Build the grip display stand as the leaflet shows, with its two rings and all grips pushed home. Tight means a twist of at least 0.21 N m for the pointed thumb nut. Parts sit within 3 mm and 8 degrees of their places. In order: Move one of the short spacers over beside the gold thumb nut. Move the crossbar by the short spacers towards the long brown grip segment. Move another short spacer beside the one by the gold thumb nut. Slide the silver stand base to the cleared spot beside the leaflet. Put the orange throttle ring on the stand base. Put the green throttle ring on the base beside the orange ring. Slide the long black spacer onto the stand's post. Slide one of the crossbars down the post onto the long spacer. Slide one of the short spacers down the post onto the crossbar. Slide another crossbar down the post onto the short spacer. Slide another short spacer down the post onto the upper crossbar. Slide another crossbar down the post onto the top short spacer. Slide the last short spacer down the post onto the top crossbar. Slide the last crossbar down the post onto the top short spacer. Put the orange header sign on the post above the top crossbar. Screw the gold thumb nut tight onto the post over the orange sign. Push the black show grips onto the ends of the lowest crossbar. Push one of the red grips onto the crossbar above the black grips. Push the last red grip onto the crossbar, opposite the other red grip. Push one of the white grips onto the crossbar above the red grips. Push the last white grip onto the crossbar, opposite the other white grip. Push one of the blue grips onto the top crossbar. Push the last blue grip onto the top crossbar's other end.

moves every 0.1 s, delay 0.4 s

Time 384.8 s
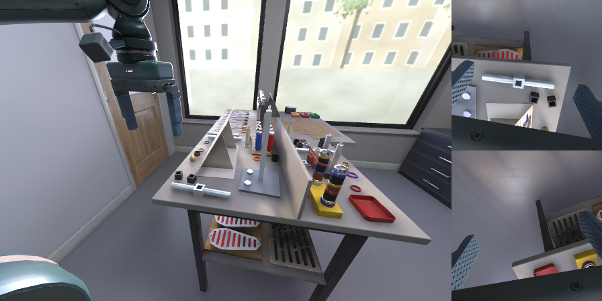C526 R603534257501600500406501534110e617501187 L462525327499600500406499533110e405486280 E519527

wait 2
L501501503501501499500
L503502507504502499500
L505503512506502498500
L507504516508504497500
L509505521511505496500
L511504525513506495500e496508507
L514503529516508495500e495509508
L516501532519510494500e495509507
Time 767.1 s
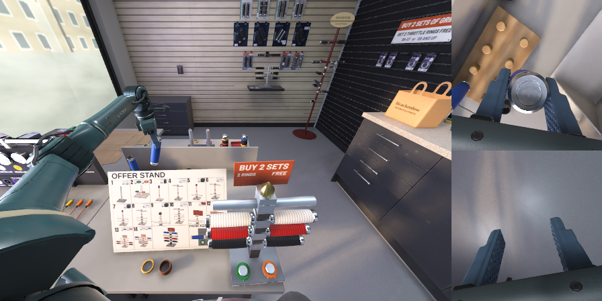C533 R684583294536592517542501409051e632531216 L426586391509600503538499408036e408548317 E522534

B494518521
B492521525
B492524528
B491526530
B490528533
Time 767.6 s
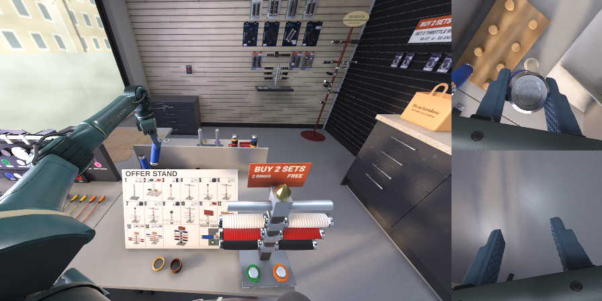C533 R684583294536592517542501409051e633531215 L426586391508600503538499408036e410548318 E522534

B489531536
B489533538
B488534540
B487535542
B487536543
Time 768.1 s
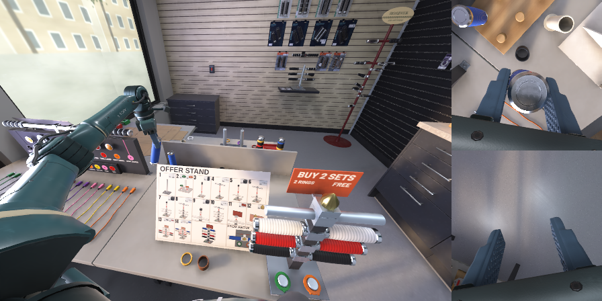C533 R684583294536592517542501409051e634531214 L426586391509600503538499408036e411548318 E522534

B487537544
B487538545
B486539545
B486538544
B487537544
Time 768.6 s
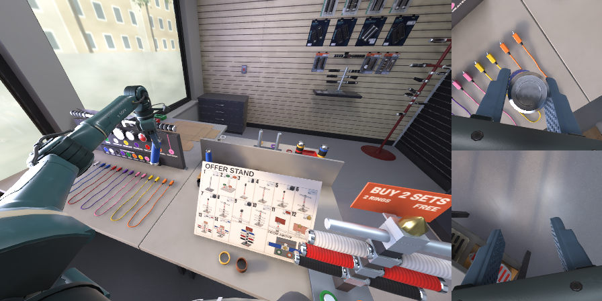C533 R684583294536592517542500409051e634531214 L426586391509600503538499408036e412549319 E522534

B487537543
B487536542
B488535541
B489533539
B489531536
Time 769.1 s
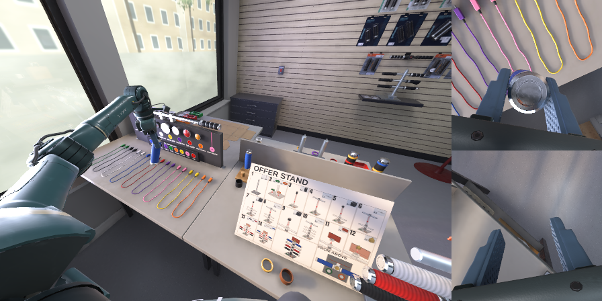C533 R684583294536592517542500409051e634531214 L426586391509600503538499408036e412548319 E522534

B490529534
B491526531
B491524529
B492522525
B494519522
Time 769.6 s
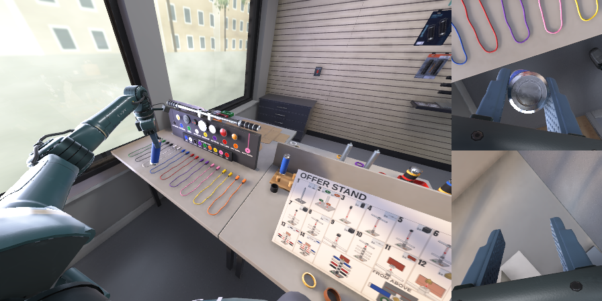C533 R684583294536592517542500409051e634531214 L426586391509600503538499408036e411548318 E522534

B495515518
B496512514
B497509511
B498506507
hold
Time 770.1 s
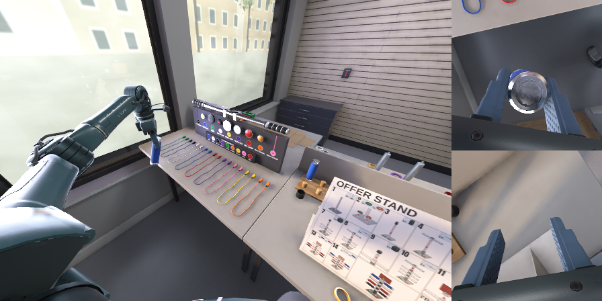C533 R684582294536591517542500409051e634531215 L426586391509600503538499408036e410549318 E522534

hold
L501499500
hold
hold
hold
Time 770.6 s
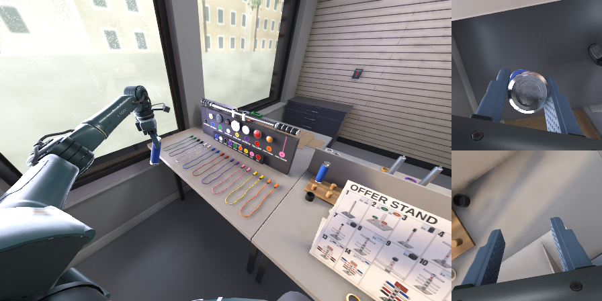C533 R684583294536591517542500409051e633531216 L426586391509600503538499408036e409549317 E522534

B505503508
B516508522
B527514539
B536520553
B542524562
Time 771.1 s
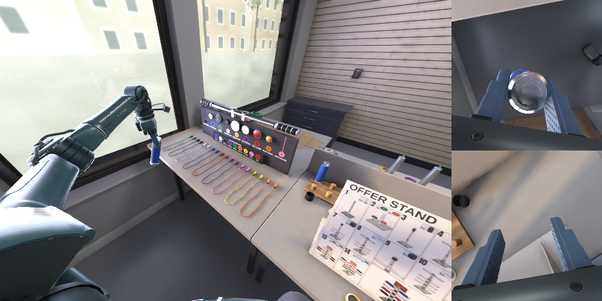C533 R684583294536592517542501409051e632531216 L426586391509600503538499408036e409548318 E522534

B545526567
B545525566
B542523561
B535520552
B525515539
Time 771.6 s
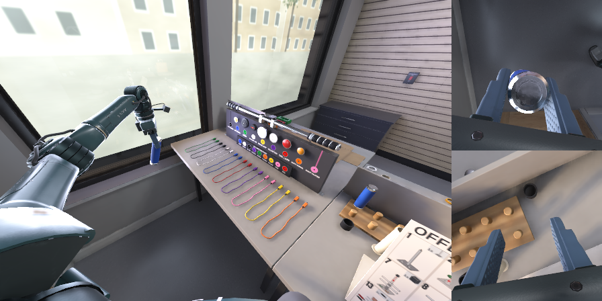C533 R684583294536592518542501409051e632531210 L426586391509600503538499408036e411549317 E522534

B515508523
hold
hold
hold
hold
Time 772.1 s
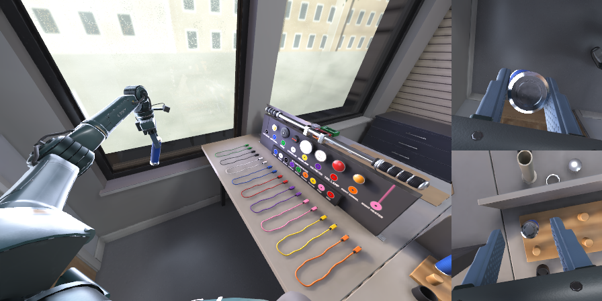C534 R684583294536592517542500409051e633530214 L426587391509600503538499408036e410548317 E522534

hold
hold
hold
hold
hold
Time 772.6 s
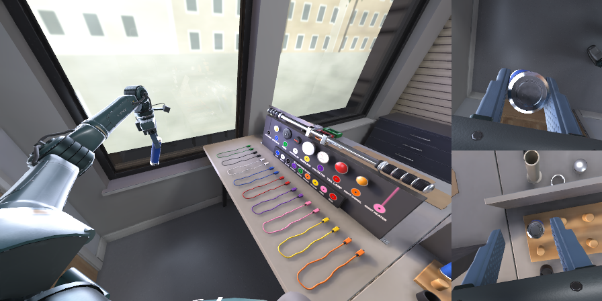C533 R684583294536592517542500409051e632531216 L426586391509600503538499408036e409548317 E522534

E495500
E476500
E446500
E413500
E384500
E365500
E359500
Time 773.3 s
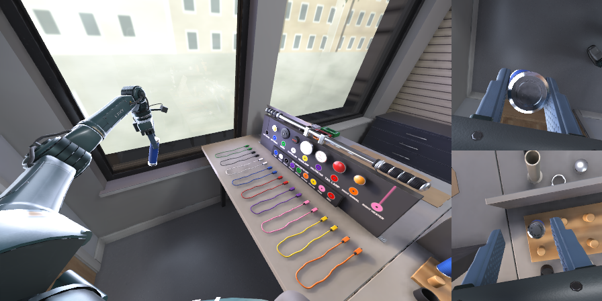C533 R682583299536592518545501411051e633531220 L421586389509600503541499409036e406548315 E521534

E366500
E387500
E418500
E453500
hold
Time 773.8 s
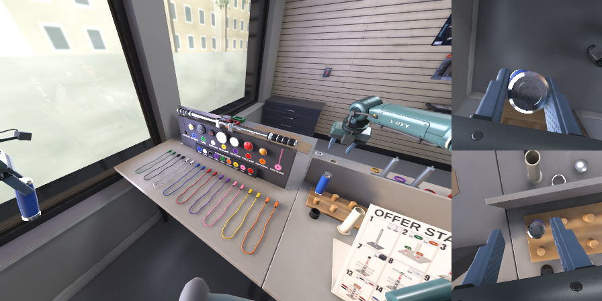C533 R608583389519592535588501452051e613531296 L343586315505600507585499448036e372548245 E486534

hold
hold
hold
hold
hold
